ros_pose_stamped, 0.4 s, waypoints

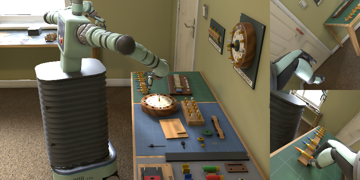R 358 -350 24, -25 7 -97, 28 96 0, 2, tips 13 28 105, 13 49 106, 6 37 61. L 301 420 203, 0 1 -100, -94 34 0, 26, tips 13 -12 104, 13 -66 105, 5 -36 62. Base. Camera -285 -1783 753, 33 84 -42, 93 -37 -1
right_pose: {position: {x: 0.3576, y: -0.3498, z: 0.0240}, orientation: {x: -0.142, y: -0.982, z: -0.017, w: 0.128}}
right_gripper: {position: 0.0018}
right_thumb: {thumb_x: 0.0127, thumb_y: 0.0284, thumb_z: 0.1046}
right_index: {index_x: 0.0133, index_y: 0.0489, index_z: 0.1060}
right_middle: {middle_x: 0.0056, middle_y: 0.0366, middle_z: 0.0606}
left_pose: {position: {x: 0.3007, y: 0.4199, z: 0.2026}, orientation: {x: -0.575, y: 0.818, z: 0.002, w: 0.002}}
left_gripper: {position: 0.0265}
left_thumb: {thumb_x: 0.0126, thumb_y: -0.0122, thumb_z: 0.1044}
left_index: {index_x: 0.0130, index_y: -0.0661, index_z: 0.1053}
left_middle: {middle_x: 0.0053, middle_y: -0.0364, middle_z: 0.0620}
base: {forward: 0.0000, left: 0.0000, turn_left: 0.000}

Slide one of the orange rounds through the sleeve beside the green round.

right_pose: {position: {x: 0.3575, y: -0.3501, z: 0.0365}, orientation: {x: -0.112, y: -0.986, z: -0.013, w: 0.124}}
right_gripper: {position: 0.0000}
right_thumb: {thumb_x: 0.0134, thumb_y: 0.0333, thumb_z: 0.1033}
right_index: {index_x: 0.0142, index_y: 0.0433, index_z: 0.1042}
right_middle: {middle_x: 0.0055, middle_y: 0.0366, middle_z: 0.0589}
left_pose: {position: {x: 0.3003, y: 0.4203, z: 0.2026}, orientation: {x: -0.576, y: 0.817, z: 0.000, w: 0.003}}
left_gripper: {position: 0.0258}
left_thumb: {thumb_x: 0.0132, thumb_y: -0.0120, thumb_z: 0.1044}
left_index: {index_x: 0.0130, index_y: -0.0662, index_z: 0.1053}
left_middle: {middle_x: 0.0053, middle_y: -0.0365, middle_z: 0.0617}
base: {forward: -0.0001, left: 0.0001, turn_left: 0.000}
